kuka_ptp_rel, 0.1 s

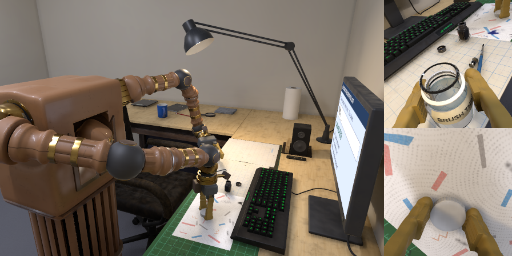R joints 79 -18 75 52 88 74 -148, 446 152 781, -1 0 -100, 63 -77 0, 38. L joints 111 60 -21 81 69 -81 17, 371 499 824, 67 -67 -32, -71 -70 0, 41. Torso joints 371. Camera 695 -581 1350, -36 87 -33, 93 38 0

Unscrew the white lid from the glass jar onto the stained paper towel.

R: GRIP(52.6)
L: PTP_REL {A1 -3.14, A2 0.40, A3 2.26, A4 -2.65, A5 0.02, A6 -0.90, A7 0.88}
L: GRIP(30.0)
